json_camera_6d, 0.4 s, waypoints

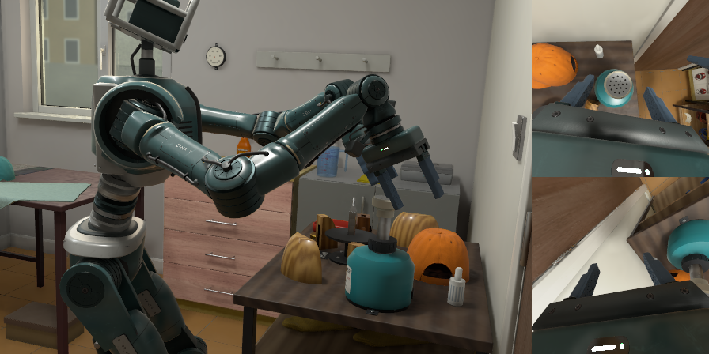R 276 37 981, 44 90 4, -63 28 73, 78. L 258 -2 1179, 42 89 -16, -58 13 -80, 88. Base. Camera 1284, 5 -98 -18
{"right": {"position": [0.276, 0.037, 0.981], "rotation": [-0.642, 0.340, -0.687, -0.630, 0.276, 0.726], "gripper": 0.078}, "left": {"position": [0.258, -0.002, 1.179], "rotation": [0.697, -0.432, -0.573, -0.582, 0.128, -0.803], "gripper": 0.088}, "base": [0.000, 0.000, 0.000]}

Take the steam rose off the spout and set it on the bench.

{"right": {"position": [0.276, 0.037, 0.981], "rotation": [-0.642, 0.341, -0.687, -0.631, 0.275, 0.726], "gripper": 0.078}, "left": {"position": [0.269, 0.058, 1.180], "rotation": [0.697, -0.432, -0.573, -0.582, 0.128, -0.803], "gripper": 0.076}, "base": [0.000, 0.000, 0.000]}
